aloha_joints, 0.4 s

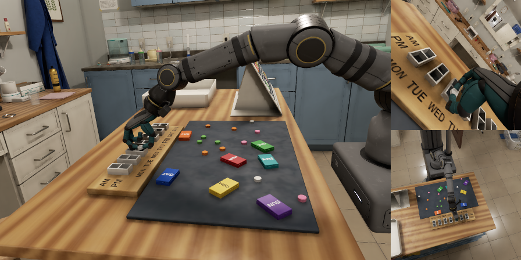R joints -13 55 -25 58 32 35 -17, 696 20 30, 0 0 -100, 100 2 0, 6, tips 14 25 91, 15 50 92, 6 37 58. Torso joints 504. Base. Camera 418 685 332, 17 -92 -34, -99 -16 -6
[-0.228, 0.961, -0.429, 1.007, 0.555, 0.612, -0.294, 0.07, 0.014, 0.025, 0.091, 0.015, 0.050, 0.092, 0.006, 0.037, 0.058, 0.504, 0.000, 0.000, 0.000]

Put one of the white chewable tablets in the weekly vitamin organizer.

[-0.227, 0.962, -0.429, 1.007, 0.555, 0.611, -0.294, 0.07, 0.014, 0.024, 0.091, 0.015, 0.051, 0.092, 0.005, 0.037, 0.058, 0.504, 0.000, 0.000, 0.000]
